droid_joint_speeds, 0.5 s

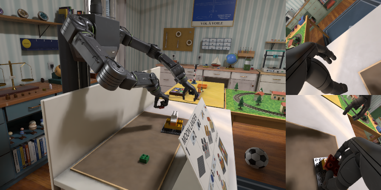R joints 53 23 -91 100 29 -52 42, 432 58 127, 0 0 -100, 67 75 0, 18, tips 14 18 91, 14 60 91, 5 37 61, -8 33 54, -18 33 48. L joints 62 50 -90 90 35 -48 67, 578 250 150, 0 0 -100, -100 -5 0, 56, tips 13 -5 104, 20 -73 105, 5 -73 105, -9 -33 56, -18 -32 50. Torso joints 843. Base. Camera 644 -920 481, -30 91 -27, 95 32 3

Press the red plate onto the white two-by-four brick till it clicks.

[-0.09, -0.14, 0.21, -0.13, -0.27, -0.39, 0.51, 0.79, 0.000, 0.000, 0.000, 0.000, 0.000, 0.000, 0.000, 0.000, 0.000, 0.000, 0.000, 0.000, 0.000, 0.000, 0.000, 0.00, 0.00, 0.00, 0.00, 0.00, 0.00, 0.00, 0.31, 0.000, 0.000, 0.000, 0.000, 0.000, 0.000, 0.000, 0.000, 0.000, 0.000, 0.000, 0.000, 0.000, 0.000, 0.000, 0.000, 0.000, 0.000, 0.000]
